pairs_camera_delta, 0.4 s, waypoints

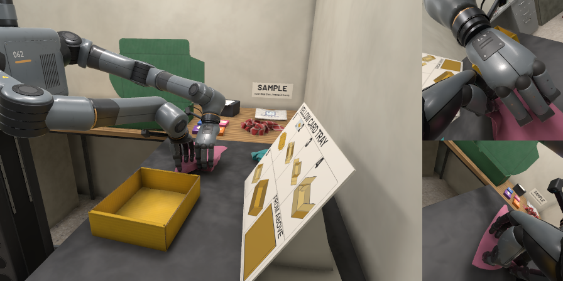R -103 77 984, 6 92 39, 10 -40 91, 43, tips 17 17 124, 26 76 125, 6 77 125, -15 77 121. L -29 79 956, -1 94 35, 15 -35 93, 0, tips 16 -37 125, 24 -53 126, 6 -52 126, -13 -47 121. Base. Camera 444, 1 -93 -35

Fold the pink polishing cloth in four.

R: position x=-1 y=+6 z=+2 thumb thumb_x=+0 thumb_y=+0 thumb_z=+0 index index_x=+0 index_y=+0 index_z=+0 middle middle_x=+0 middle_y=+0 middle_z=+0 ring ring_x=+0 ring_y=+0 ring_z=+0 | L: thumb thumb_x=+2 thumb_y=-17 thumb_z=-6 index index_x=-1 index_y=+11 index_z=-4 middle middle_x=+0 middle_y=+7 middle_z=-3 ring ring_x=+0 ring_y=+0 ring_z=+0
